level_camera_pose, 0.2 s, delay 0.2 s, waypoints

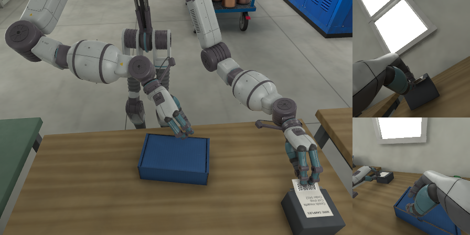R 31 606 562, 58 81 -10, 6 -17 -98, 20, tips 21 37 153, 30 78 154, 6 78 154. L 383 653 386, 6 62 -78, -4 79 62, 0, tips 22 -50 153, 30 -67 155, 6 -67 154. Base. Camera 1542, -1 70 71, 100 1 0
R508652390558581490506483402020t500500500i500500500m500500500 L596663346506562422496579562000t500500500i500500500m500500500 B500500500

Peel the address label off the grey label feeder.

R508652390558581488505482402021 L596663347505563422497578562000t504468486i499526488m501509495
